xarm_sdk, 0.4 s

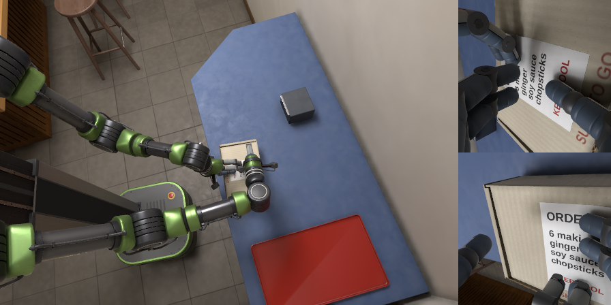R 662 26 120, 3 53 -85, -4 -85 -53, 76, tips 0 -47 145, 12 46 146, -12 47 146. L 597 1 104, 72 -4 -69, -69 3 -73, 22, tips 0 18 144, 12 -21 147, -12 -21 147. Base. Camera 607 -314 1137, -2 35 -93, 98 -18 -9
right.set_servo_cartesian([661.5, 25.6, 119.6, -148.0, -0.4, -2.6])
right.set_gripper_position(511)
right.move_thumb(0.0, -46.7, 145.3)
right.move_index(11.5, 45.8, 146.5)
right.move_middle(-11.5, 46.6, 146.5)
left.set_servo_cartesian([596.8, 1.4, 103.7, -133.5, -0.3, -92.6])
left.set_gripper_position(148)
left.move_thumb(0.0, 18.1, 144.5)
left.move_index(11.5, -20.9, 147.1)
left.move_middle(-11.5, -21.0, 146.6)
base.move(0.0, 0.0, 0.0)

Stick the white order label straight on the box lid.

right.set_servo_cartesian([659.3, 23.8, 116.6, -147.1, 0.3, -2.6])
right.set_gripper_position(652)
right.move_thumb(0.0, -46.9, 145.3)
right.move_index(11.5, 69.9, 143.5)
right.move_middle(-11.5, 62.6, 145.5)
left.set_servo_cartesian([585.0, 0.0, 115.4, -130.7, -0.2, -92.5])
left.set_gripper_position(243)
left.move_thumb(0.0, 31.8, 146.6)
left.move_index(11.5, -23.9, 146.1)
left.move_middle(-11.5, -24.0, 146.6)
base.move(-0.1, 0.0, 0.0)
